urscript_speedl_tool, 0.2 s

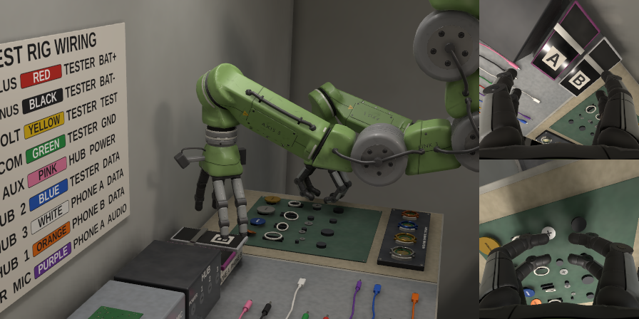R 218 575 1586, 1 100 0, 86 -1 -52, 26, tips 18 -21 130, 18 21 131, -18 21 130, -18 -21 131. L -28 480 1218, 0 100 1, -37 -1 93, 126, tips 18 74 147, 18 -74 147, -18 -74 147, -18 74 147. Base. Camera 1412, 1 29 96, 100 -2 0

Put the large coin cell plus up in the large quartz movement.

speedl(in_tool([-0.019, -0.054, 0.037, -0.01, -0.02, -0.29]), a=5) # right
rq_move(204) # right
set_thumb([0.000, 0.000, 0.000]) # right
set_index([0.000, 0.000, 0.000]) # right
set_middle([0.000, 0.000, 0.000]) # right
set_ring([0.000, 0.000, 0.000]) # right
speedl(in_tool([0.000, 0.000, 0.000, 0.00, 0.00, 0.00]), a=5) # left
rq_move(0) # left
set_thumb([0.000, 0.000, 0.000]) # left
set_index([0.000, 0.000, 0.000]) # left
set_middle([0.000, 0.000, 0.000]) # left
set_ring([0.000, 0.000, 0.000]) # left
set_base([0.000, 0.000, 0.00])
